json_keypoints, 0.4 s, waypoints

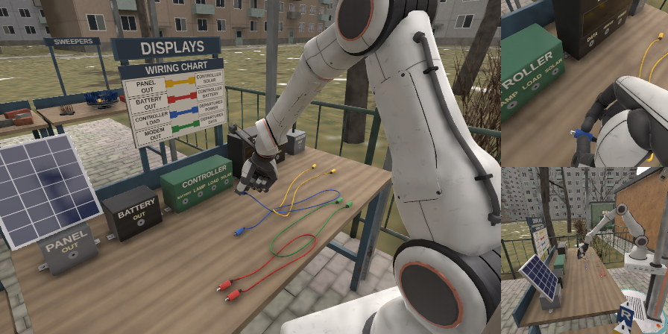R 687 114 92, 1 51 -86, 72 -60 -35, 0, tips 25 51 154, 27 80 157, 9 64 89, -14 61 80, -31 59 72. Base. Camera -84 318 594, 85 -27 -44, -30 -95 -1
{"arm": {"points": [685.7, 52.6, 194.9, 679.7, 119.7, 95.1, 694.1, 107.7, 88.2], "thumb": [24.7, 51.3, 154.0], "index": [26.6, 79.9, 156.5], "middle": [9.2, 64.4, 89.1], "ring": [-14.0, 61.4, 79.5], "little": [-31.1, 59.4, 72.2]}, "base": [0.0, 0.0, 0.000]}

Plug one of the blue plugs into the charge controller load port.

{"arm": {"points": [748.4, 96.7, 137.6, 776.6, 148.1, 32.4, 785.8, 130.4, 28.2], "thumb": [25.7, 60.2, 149.9], "index": [27.9, 71.1, 152.1], "middle": [9.3, 64.0, 88.3], "ring": [-14.2, 61.6, 79.2], "little": [-31.1, 59.3, 72.7]}, "base": [0.0, 0.1, 0.000]}
